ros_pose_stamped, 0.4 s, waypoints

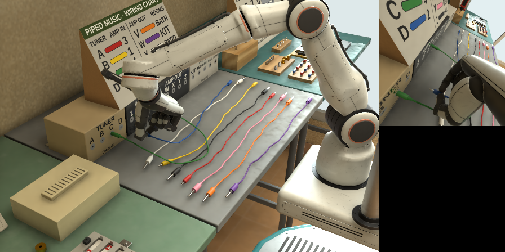R 570 256 53, 20 9 -98, -1 -100 -9, 0, tips 24 49 155, 27 74 157, 9 63 90, -14 61 80, -31 59 73. Base. Camera -146 1181 800, 45 -73 -52, -85 -53 0
pose: {position: {x: 0.5699, y: 0.2556, z: 0.0530}, orientation: {x: -0.994, y: 0.012, z: -0.100, w: 0.046}}
gripper: {position: 0.0000}
thumb: {thumb_x: 0.0244, thumb_y: 0.0491, thumb_z: 0.1548}
index: {index_x: 0.0266, index_y: 0.0738, index_z: 0.1574}
middle: {middle_x: 0.0095, middle_y: 0.0635, middle_z: 0.0900}
ring: {ring_x: -0.0141, ring_y: 0.0608, ring_z: 0.0804}
little: {little_x: -0.0311, little_y: 0.0591, little_z: 0.0732}
base: {forward: 0.0000, left: 0.0000, turn_left: 0.000}

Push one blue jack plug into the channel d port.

pose: {position: {x: 0.6255, y: 0.2528, z: 0.0456}, orientation: {x: -0.993, y: 0.017, z: -0.112, w: 0.045}}
thumb: {thumb_x: 0.0262, thumb_y: 0.0628, thumb_z: 0.1486}
index: {index_x: 0.0294, index_y: 0.0608, index_z: 0.1493}
middle: {middle_x: 0.0094, middle_y: 0.0635, middle_z: 0.0899}
ring: {ring_x: -0.0142, ring_y: 0.0610, ring_z: 0.0799}
little: {little_x: -0.0306, little_y: 0.0591, little_z: 0.0733}
base: {forward: 0.0000, left: -0.0001, turn_left: 0.000}
